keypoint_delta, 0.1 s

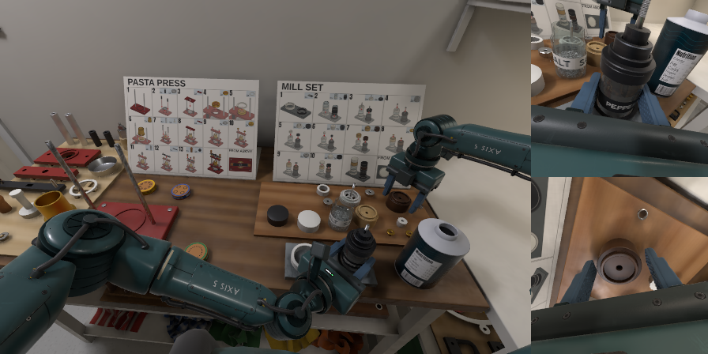R 364 457 452, 0 100 -1, 54 -1 -84, 69. L 189 438 276, 75 18 64, 65 0 -76, 51. Base. Camera 493, 0 64 77, 100 0 0

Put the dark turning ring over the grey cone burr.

R500501500500500500500501500 L500500500494500507506500493
